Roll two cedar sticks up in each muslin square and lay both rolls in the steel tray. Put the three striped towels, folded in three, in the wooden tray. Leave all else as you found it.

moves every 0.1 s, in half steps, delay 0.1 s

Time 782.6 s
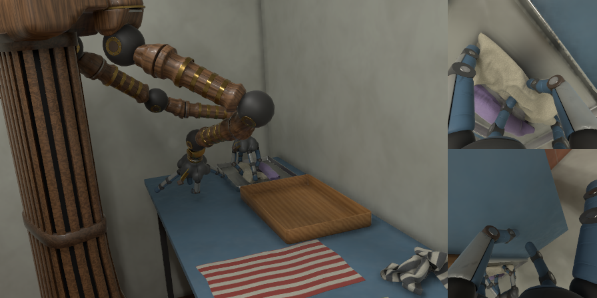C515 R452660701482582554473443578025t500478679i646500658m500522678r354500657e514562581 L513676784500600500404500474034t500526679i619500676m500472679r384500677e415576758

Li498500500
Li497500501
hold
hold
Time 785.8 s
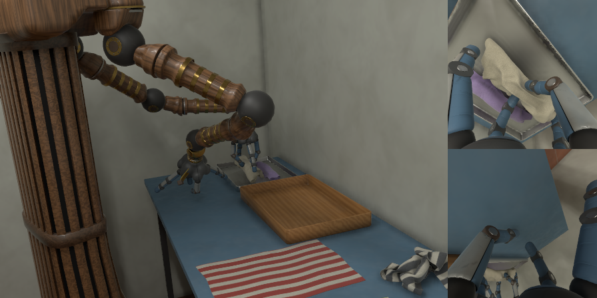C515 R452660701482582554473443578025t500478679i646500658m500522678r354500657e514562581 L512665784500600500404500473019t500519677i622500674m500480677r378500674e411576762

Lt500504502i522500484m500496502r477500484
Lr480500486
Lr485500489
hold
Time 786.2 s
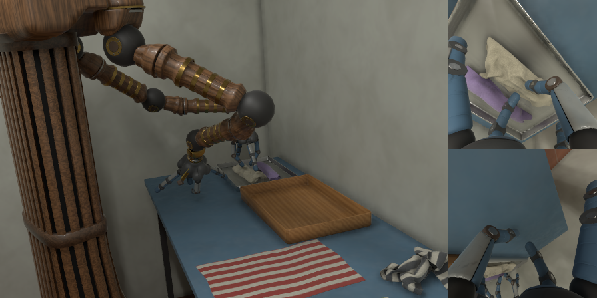C515 R452660701482582554473443578025t500478679i646500658m500522678r354500657e514562581 L512665784500600500404500473026t500523679i644500659m500478678r356500659e411576762

hold
Li501500499
hold
Lt500501500m500499500
L494498501t500506500m500493501
L492498501500498500500t500512500m500488500
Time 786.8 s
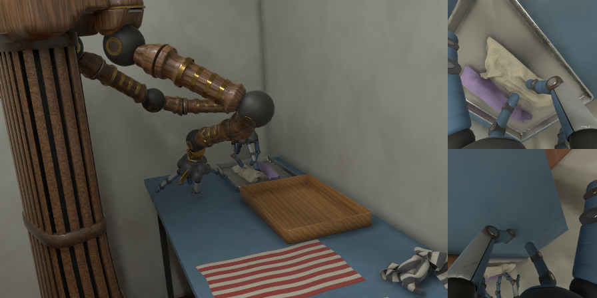C515 R452660701482582554473443578025t500478679i646500658m500522678r354500657e514562581 L512665784500600500404500473030t500525679i646500657m500475679r354500658e411576762

L486500502t500516500m500484500
L482500501500496500500t500515500m500484500
L478498502
L478498502500496500500
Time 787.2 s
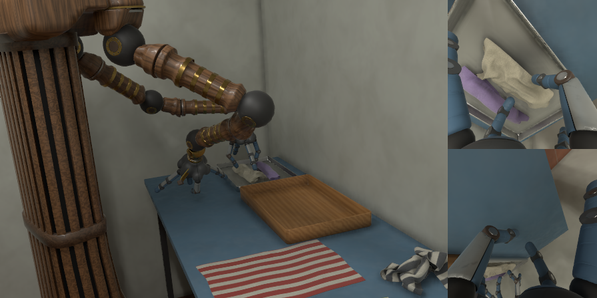C515 R452660701482582554473443578025t500478679i646500658m500522678r354500657e514562581 L509665784500600500404500471066t500543679i646500657m500458679r354500658e407579763

L478500502500496500500
L479500501500496500500
L483498502
L485500503500498500500
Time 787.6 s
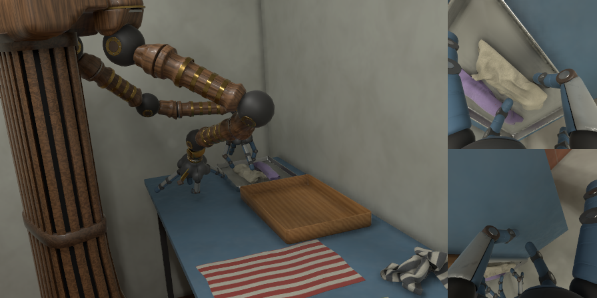C515 R452660701482582554473443578025t500478679i646500658m500522678r354500657e514562581 L505665784500600500405500468069t500544679i646500657m500456679r354500658e403582764

L489500501
hold
hold
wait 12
L503502497
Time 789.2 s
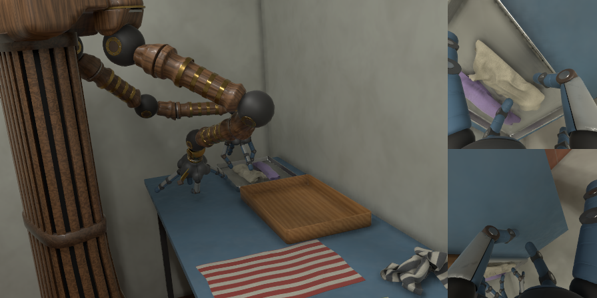C515 R452660701482582554473443578025t500478679i646500658m500522678r354500657e514562581 L504666785500600500405500468069t500544679i646500657m500456679r354500658e402582764

L508506496500498497500
L515510494
L519516492500498497500
L515520494501498496500
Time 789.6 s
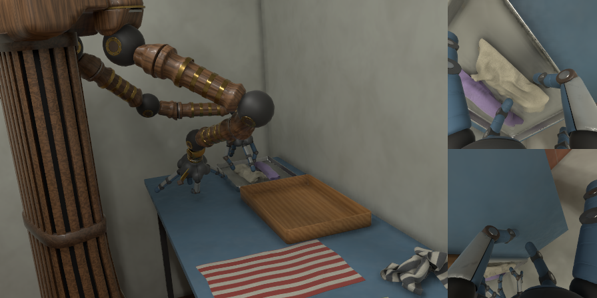C515 R452660701482582554473443578025t500478679i646500658m500522678r354500657e514562581 L508669784501600500406501467069t500544679i646500657m500456679r354500658e406581762

L509524495
L503526497
L498526499
L497522500
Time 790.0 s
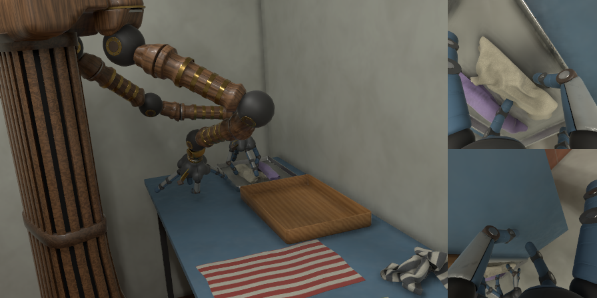C515 R452660701482582554473443578025t500478679i646500658m500522678r354500657e514562581 L510676783502600500406502466069t500544679i646500657m500456679r354500658e408581760

L497516500
Lt500501500
hold
hold
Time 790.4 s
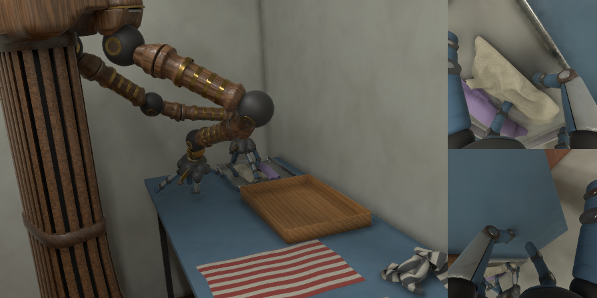C515 R451660700482582554473443578025t500478679i646500658m500522678r354500657e514562581 L510676783502600500406502466069t500544678i646500657m500456679r354500658e410580759

Lt500501501
Lt500501501
Lt500499501m500502500
L498506499t500493501m500508500
L502506501t500489500m500512500
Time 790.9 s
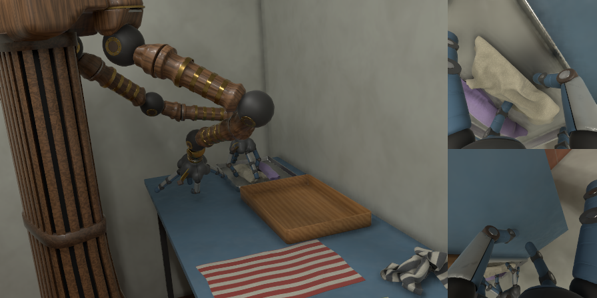C515 R451660700482582554473443578025t500478679i646500658m500522678r354500657e514562581 L510676783501600500406501466066t500543679i646500657m500458679r354500658e410580759

Lt500488500m500512500
L502506501t500488500m500512500
L502506501t500489500m500512500
L502506501t500499500m500503499
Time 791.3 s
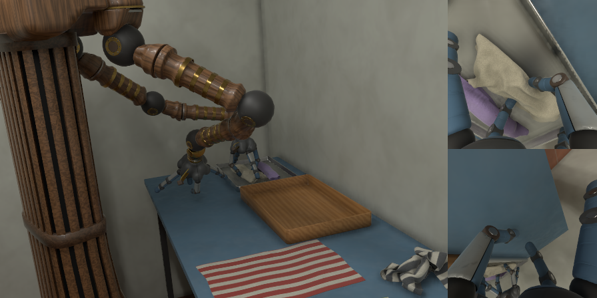C515 R452660700482582554473443578025t500478679i646500658m500522678r354500657e514562581 L511676783502600500406502466036t500528679i646500657m500472679r354500658e411579759

Lt500495498i498500502m500509496r502500502
L500508500t500489495i495500504m500515492r506500505
Lt500488495i492500506m500517492r510500508
L497506500i492500506
